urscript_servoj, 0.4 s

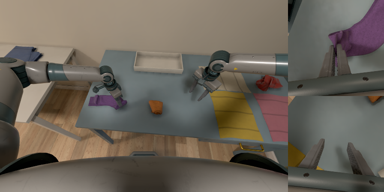R joints 86 57 -108 119 -103 72 -59, 503 -313 988, 1 0 -100, 84 55 1, 60. L joints 73 38 -106 105 78 -66 17, 494 165 883, -14 -10 -98, 78 61 -17, 7. Torso joints 872. Base. Head 0 58. Camera 125 -1 1582, 53 0 -85, 0 -100 0
servoj([1.4937, 1.0015, -1.8809, 2.0690, -1.8037, 1.2591, -1.0361]) # right
rq_move(135) # right
servoj([1.2664, 0.6692, -1.8460, 1.8409, 1.3685, -1.1456, 0.3000]) # left
rq_move(242) # left
set_torso([0.872])
set_base([0.000, 0.000, 0.0000])
set_head([0.0004, 1.0115])

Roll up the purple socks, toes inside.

servoj([1.2300, 0.7047, -1.7727, 1.6719, 1.6341, -1.1372, 0.0549]) # left
rq_move(244) # left
set_head([0.0023, 1.0109])
